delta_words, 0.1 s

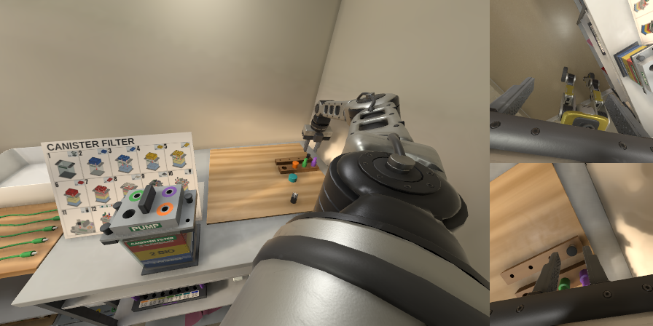R 313 427 657, 1 99 15, 100 0 -9, 36. L -365 89 -42, 0 100 0, 59 0 81, 110. Base. Head -54 38. Camera 506, 0 61 79, 100 0 0

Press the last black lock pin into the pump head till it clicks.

R left 1 down 1 tipaway 0 L right 0 B500500500 E500500
